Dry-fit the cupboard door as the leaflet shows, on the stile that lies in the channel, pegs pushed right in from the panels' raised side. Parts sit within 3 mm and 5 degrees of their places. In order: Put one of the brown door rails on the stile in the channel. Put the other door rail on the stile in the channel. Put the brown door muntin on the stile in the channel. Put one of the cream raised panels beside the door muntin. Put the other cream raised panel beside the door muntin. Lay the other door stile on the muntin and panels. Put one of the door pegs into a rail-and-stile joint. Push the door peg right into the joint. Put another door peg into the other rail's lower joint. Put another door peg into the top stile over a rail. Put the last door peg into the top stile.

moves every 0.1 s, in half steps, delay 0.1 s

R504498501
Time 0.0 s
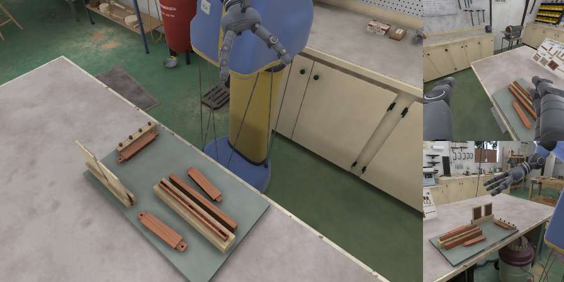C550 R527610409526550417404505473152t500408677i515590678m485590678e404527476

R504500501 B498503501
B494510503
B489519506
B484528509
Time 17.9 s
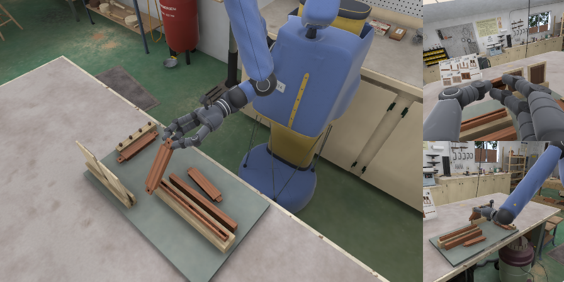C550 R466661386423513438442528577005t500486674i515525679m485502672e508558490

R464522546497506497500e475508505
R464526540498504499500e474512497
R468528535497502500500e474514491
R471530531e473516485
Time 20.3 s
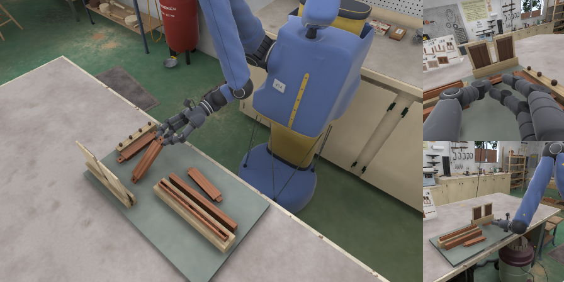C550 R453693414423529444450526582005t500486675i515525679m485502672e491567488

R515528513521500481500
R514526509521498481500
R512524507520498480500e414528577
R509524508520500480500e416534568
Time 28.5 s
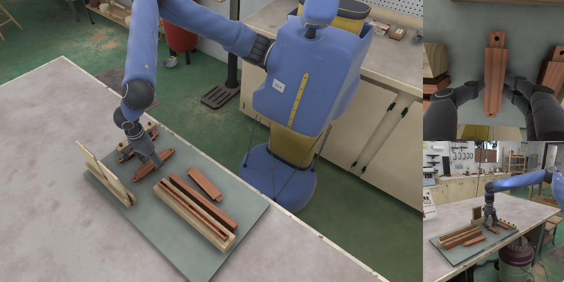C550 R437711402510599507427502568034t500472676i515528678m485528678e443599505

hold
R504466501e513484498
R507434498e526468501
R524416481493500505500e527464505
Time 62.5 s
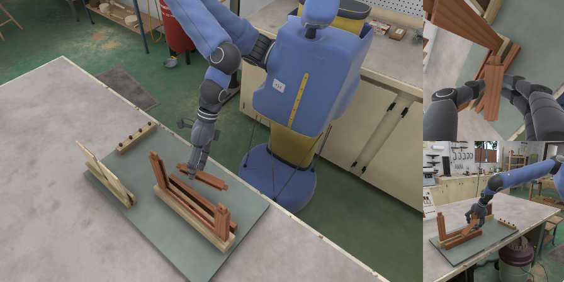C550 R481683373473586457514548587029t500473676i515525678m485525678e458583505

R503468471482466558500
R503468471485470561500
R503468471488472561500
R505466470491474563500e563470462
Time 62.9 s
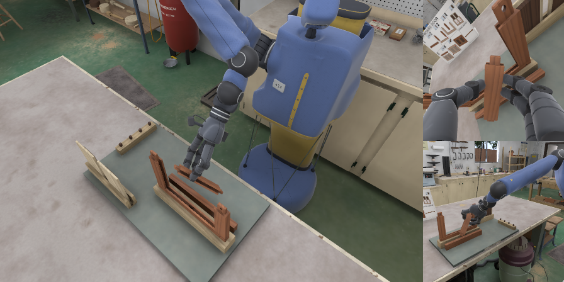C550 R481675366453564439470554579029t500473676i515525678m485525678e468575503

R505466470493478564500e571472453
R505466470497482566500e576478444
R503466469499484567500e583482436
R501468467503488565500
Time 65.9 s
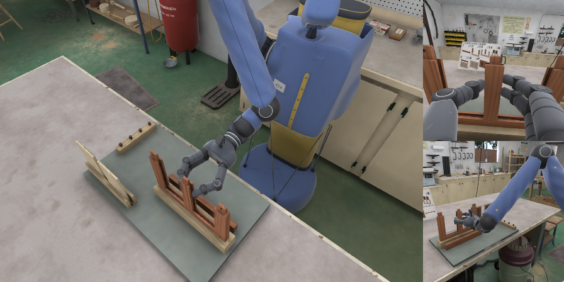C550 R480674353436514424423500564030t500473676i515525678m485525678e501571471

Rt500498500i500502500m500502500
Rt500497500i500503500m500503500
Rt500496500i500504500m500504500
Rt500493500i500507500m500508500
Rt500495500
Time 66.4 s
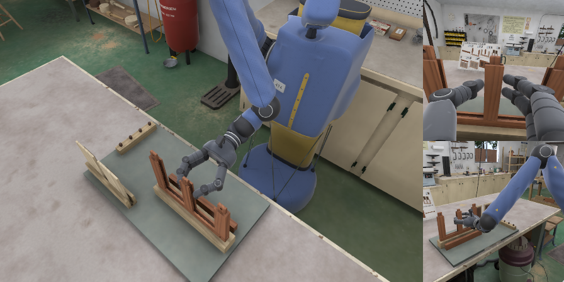C550 R480674353436514424423500564039t500468677i515529678m485529679e501571471

Rm500504500
Rm500501499
R504494501
R504486501e494490500
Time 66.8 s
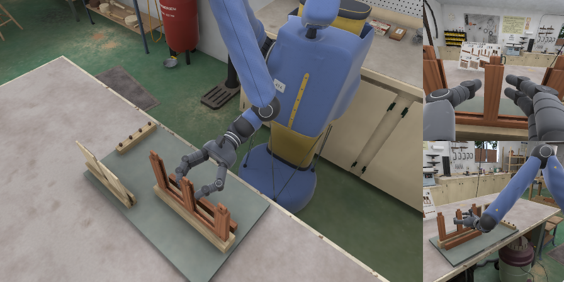C550 R480674353436514424423500564048t500464677i515534678m485534678e501571471

R503472500e494476498
R503460500e494466498
R504452501e492460504
R504446501e491458508
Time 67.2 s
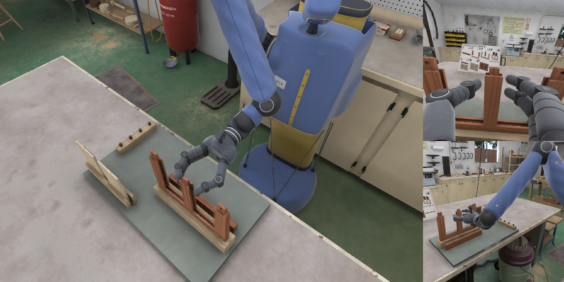C550 R480667353436514424423500564048t500464677i515535678m485534678e501566472

R503450500e492460504
R503456500e493462499
R503460500e494464498
R504462501500500500500e495466496
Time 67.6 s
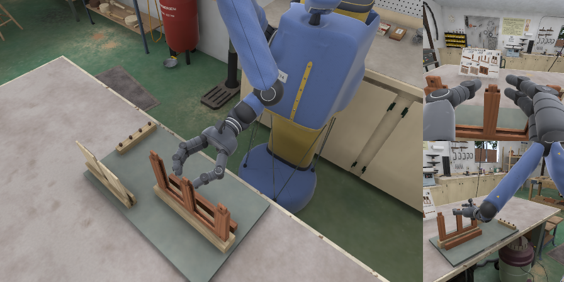C550 R480657353436514424423500564048t500464677i515535678m485534678e501556473

R504460501e494464498
R504458501e494464498
R503456500e496462499
R503458500e494464498
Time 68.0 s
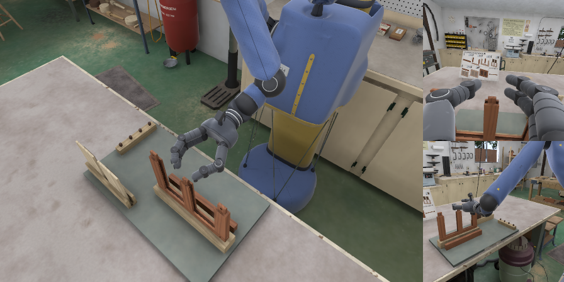C550 R480649353436514424423500564048t500464677i515535678m485534678e501548473

R504458501e494464498
R504458501e494464498
R504458501e494462498
R503458500e494462498
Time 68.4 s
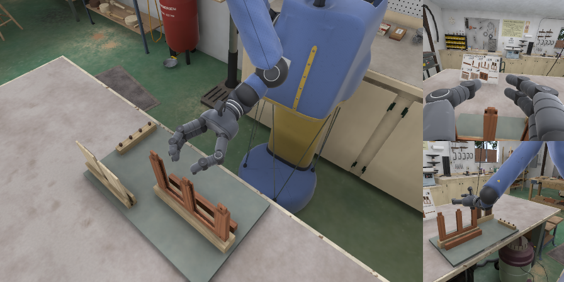C550 R480639353436514424423500564048t500464677i515535678m485534678e501539473

R503464500e495466493
R504474501e498472487
R506488500e498488490
Re495500496
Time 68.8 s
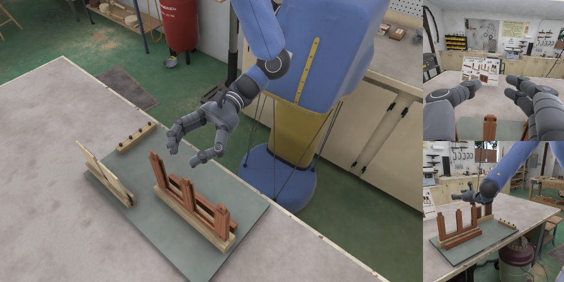C550 R480633353437514424423500564048t500464677i515535678m485534678e501531472

hold
hold
hold
R478502513497500485500t500503500i500497500m500498500e462492536
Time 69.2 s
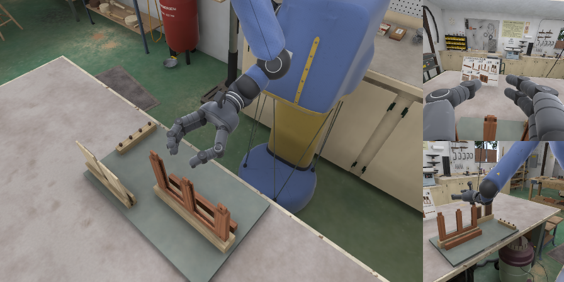C550 R480633353436514424423500564048t500464677i515535678m485534678e501530472

R451510524494500466500t500503499i500497499e408496575
R440512531494498461500t500502500i500497500e372512596
R437514531496500458500t500506499i500495499m500496500e364524605
R441514529499500457500t500514497i500489498m500490498e367534608
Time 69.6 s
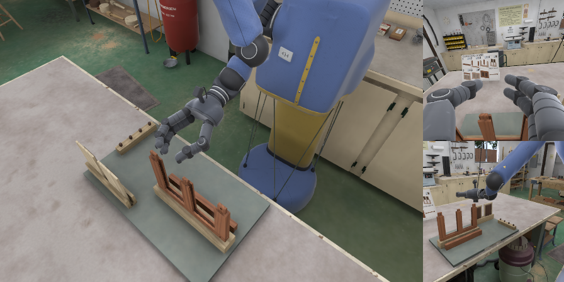C550 R470636358441525424426520564043t500466676i515532678m485532678e487530484

R443514528499500457500t500502500i500499500m500499500e373542610
R441514529500502453500t500497501e382550612
R433516533503504447500t500493502m500504501e384560619
R425516536505506444500e392566616
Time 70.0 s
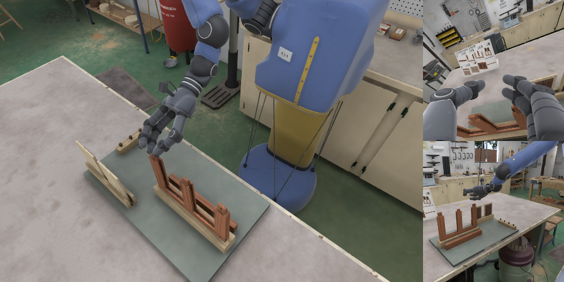C550 R456641364450543425439544566036t500470676i515529678m485530677e462538507

R415518538509510437500e403572609
R412520539513512435500e406588596
R410522539517516433500e402612577
R407524539520520436500e425598549
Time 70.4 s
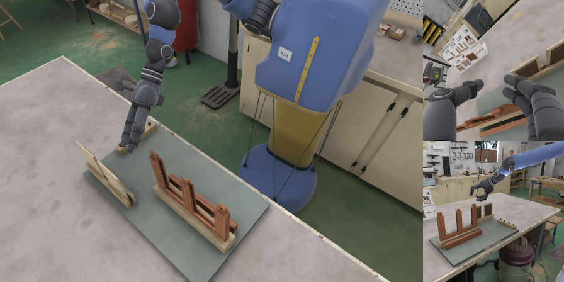C550 R440645371467564431466560572039t500468677i515530678m485530678e441552530

R404524539522524437500e452568525
R410522539523526441500e473544501
R410522539526530444500e474548478
R406526541529534446500e472556458
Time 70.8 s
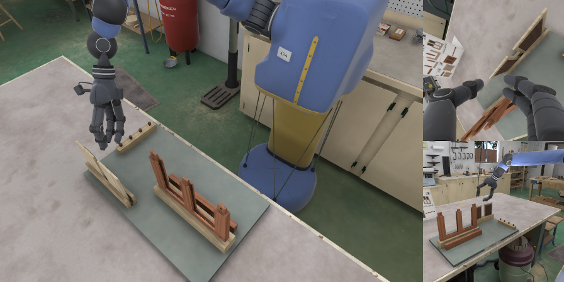C550 R417653382495585448513552585039t500468677i515530678m485530678e430568536

R399530543533538449500e482544438
R397532544533540455500
R403532541535538462500
R422536534531534469500
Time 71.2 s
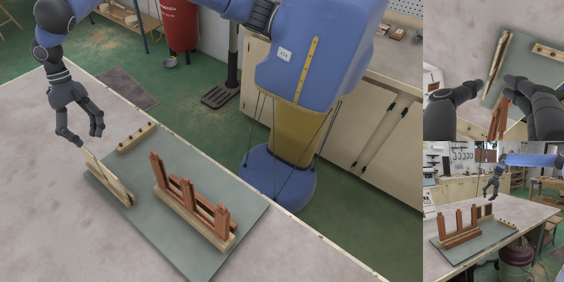C550 R395660392518593467551520583039t500468677i515530678m485530678e426577526

R456544515522524480500
R483544504515514492500
R497524500
hold
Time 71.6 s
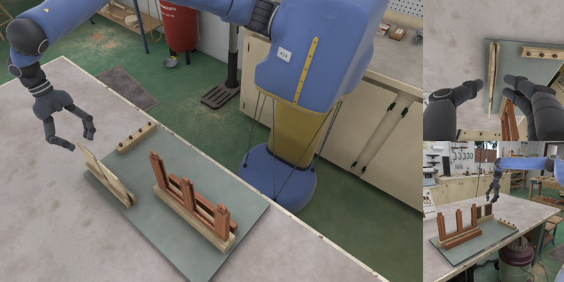C550 R385669395527594477565500576039t500468677i515530678m485530678e427581510

hold
hold
hold
hold
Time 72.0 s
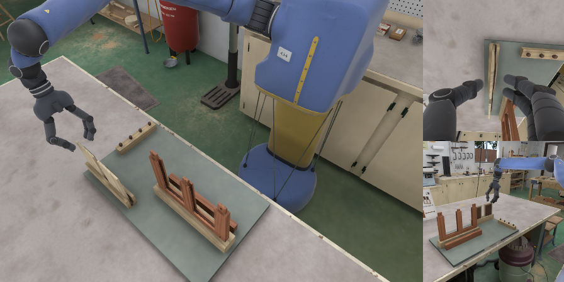C550 R386669395526594478565500576039t500468677i515530678m485530678e427582510

R504498498
hold
R504498501
hold
hold
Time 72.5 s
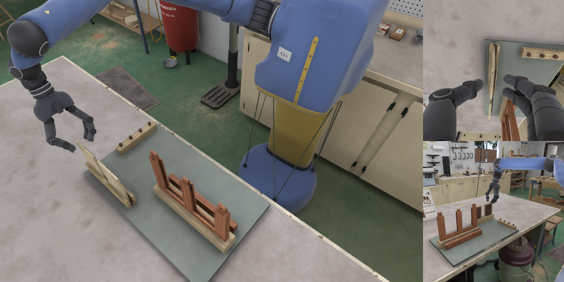C550 R386670395526594478565500576039t500468677i515530678m485530678e427582509

R508514496500502500500t500502500i500498500m500498500
R512530495t500505500i500496500m500496500
R514540493499502502500
R513538490t500505500i500496500m500496500
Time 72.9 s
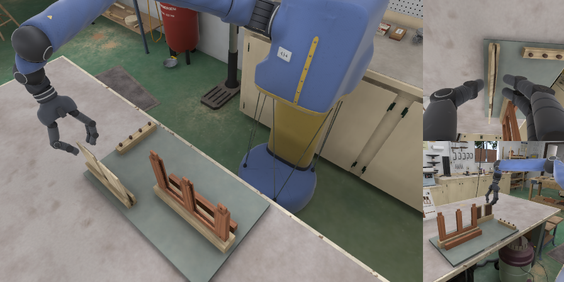C550 R387675394526594478566500575034t500471677i515528678m485528678e426584510

R515536492t500505500i500496500m500496500
R515530492500500500500t500505500i500496500m500496500
R510516495t500505500i500496500m500496500
Rt500505500i500496500m500496500
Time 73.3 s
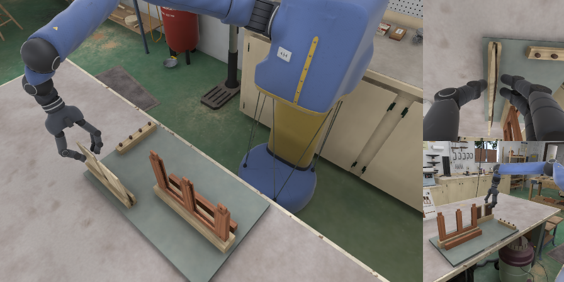C550 R389683392525594477566500575024t500477676i515523678m485524678e423589510

Rt500505500i500496500m500496500
R503496503t500505500i500496500m500496500
Rt500505500i500496500m500496500
Rt500505500i500496500m500496500
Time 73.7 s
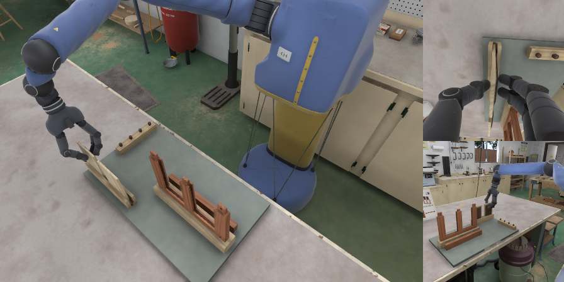C550 R389683392525594477566500575013t500483677i515519678m485519678e423589510

Rt500501500i500496500m500496500
Ri500501500m500501500
Rt500509496i500494498m500494498
Rt500519491i500487495m500488495
Rt500525487i500481492m500482492
hold
R504494501m500482493
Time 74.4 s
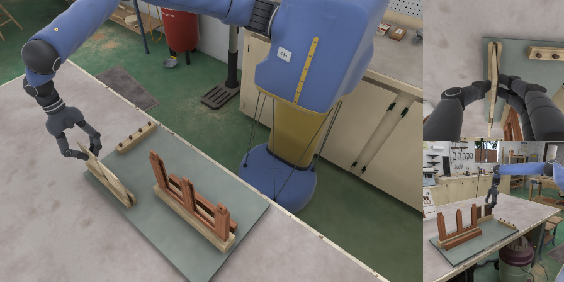C550 R389683392525594477566500575007t500487676i515516677m485516677e423589510

R505492504t500523489
Rm500483493
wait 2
R504466501
R506438502e517468483
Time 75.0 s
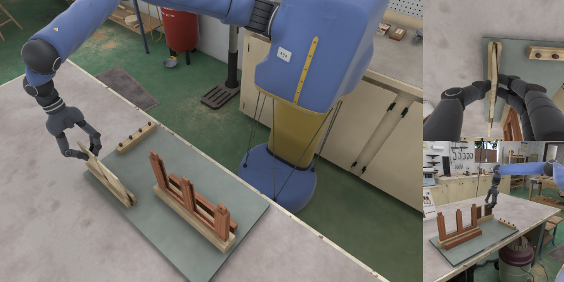C550 R389683392525594477566500575007t500486676i515515677m485516677e423589511

R507416501
R512416502
R538426514496500505500
R570436525489500509500
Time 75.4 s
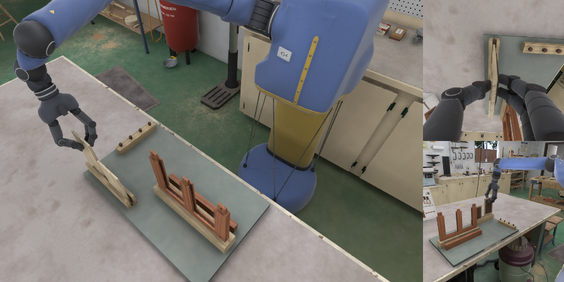C550 R390668393525594477567501575007t500487676i515516677m485516677e427580510

R596448539485500511500
R611462542484500513500
R618470540484498513500e487512609
R618472537484498513500e494508594
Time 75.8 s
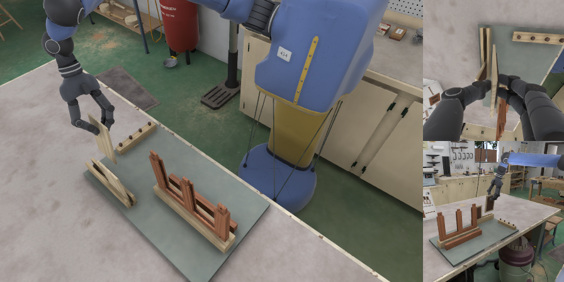C550 R409657400516593468566514574006t500487676i515516677m485516677e424579535

R620470528485498511500e497508576
R621466518488498508500e500502550
R618460500490500505500e507488516
R615456479495500503500e513474485
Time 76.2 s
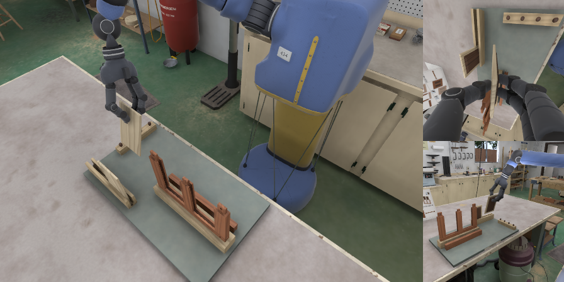C550 R434651405508590457564529572006t500487676i515516677m485516677e424578551

R607452457e517464452
R597452441503498497500e522460430
R586452426506498492500e528458411
R575450417508500491500e533460402
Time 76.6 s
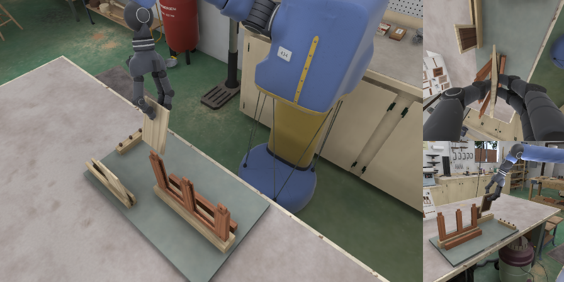C550 R456641397506590456563531571006t500487676i515516677m485516677e428569542

R566450409509500489500e539462392
R560450404511500491500e544466386
R556452403512498489500e551470383
R554452402512500489500e560474383
